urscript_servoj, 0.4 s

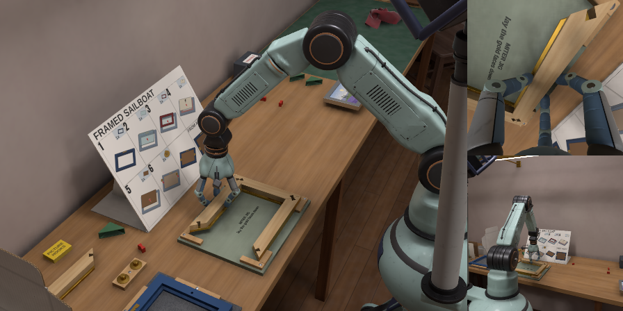R joints -11 36 96 2 41 9, 503 112 45, -1 4 -100, 100 2 -1, 41, tips 0 -30 147, 24 14 146, -24 14 146. Torso joints 280. Base. Camera -85 1095 1021, 39 -71 -59, -88 -48 0
servoj([-0.1917, 0.6268, 1.6703, 0.0284, 0.7174, 0.1534])
rq_move(182)
set_thumb([0.000, -0.030, 0.147])
set_index([0.024, 0.014, 0.146])
set_middle([-0.024, 0.014, 0.146])
set_torso([0.280])
set_base([0.000, 0.000, 0.0000])

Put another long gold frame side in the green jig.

servoj([-0.2082, 0.6467, 1.6586, -0.0333, 0.7139, 0.2245])
rq_move(211)
set_thumb([0.000, -0.023, 0.145])
set_index([0.020, 0.012, 0.145])
set_middle([-0.019, 0.012, 0.145])
